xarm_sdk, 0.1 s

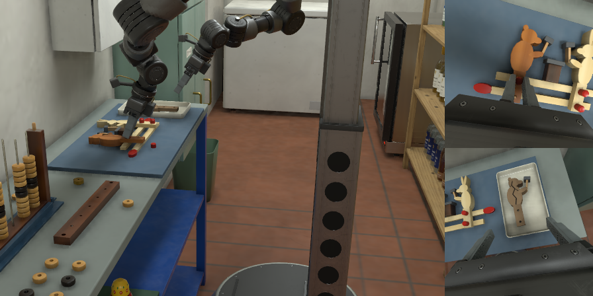R 409 -241 119, 53 1 -85, 3 -100 0, 110. L 490 87 53, 37 0 -93, 2 -100 0, 15. Base. Camera -49 1615 606, 16 -92 -35, -98 -17 1
right.set_servo_cartesian([408.6, -240.7, 118.8, 179.8, -32.1, 1.9])
right.set_gripper_position(850)
left.set_servo_cartesian([490.2, 87.3, 53.5, 179.8, -21.7, 1.2])
left.set_gripper_position(115)
base.move(0.0, 0.0, 0.0)

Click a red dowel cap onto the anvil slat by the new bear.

right.set_servo_cartesian([408.8, -240.7, 118.6, 179.8, -32.1, 1.9])
left.set_servo_cartesian([489.8, 87.4, 51.8, 179.6, -21.7, 1.2])
left.set_gripper_position(0)
base.move(0.1, 0.0, 0.0)
